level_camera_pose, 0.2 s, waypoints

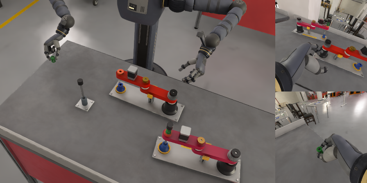R -414 1010 1069, 16 67 -73, -98 0 -21, 6, tips 15 33 124, 15 64 125, 6 44 68, -10 40 60, -21 40 54. L 274 935 905, -75 64 -13, -17 0 98, 56, tips 15 -11 124, 24 -82 126, 6 -82 125, -10 -40 66, -22 -40 59. Base. Camera 1077, 4 77 64, 100 -5 0
R396753517516567427402500479006t500500500i500500500m500500500r500500500l500500500 L568734476425564487483500598056t500500500i500500500m500500500r500500500l500500500 B500500500

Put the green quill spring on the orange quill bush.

R410734511522567429404500471000t501513496i502488497m500500496r500501498l500501498 L569734476425564487483500598057i500501500r500500499
